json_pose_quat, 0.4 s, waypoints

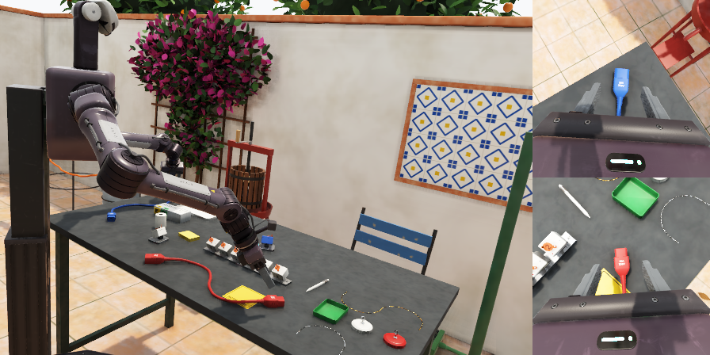R 556 -438 92, 54 -12 -83, -21 -98 0, 66. L 455 654 92, 4 55 -84, 100 -8 0, 66. Base. Camera 69 -1440 660, 40 89 -23, 92 -38 11
{"right": {"position": [0.556, -0.438, 0.092], "rotation": [0.031, 0.952, -0.103, 0.287], "gripper": 0.066}, "left": {"position": [0.455, 0.654, 0.092], "rotation": [0.194, -0.703, -0.650, -0.211], "gripper": 0.066}, "base": [0.000, 0.000, 0.000]}

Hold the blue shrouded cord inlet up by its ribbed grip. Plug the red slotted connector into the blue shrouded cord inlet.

{"right": {"position": [0.558, -0.438, 0.073]}, "left": {"position": [0.456, 0.658, 0.074]}}
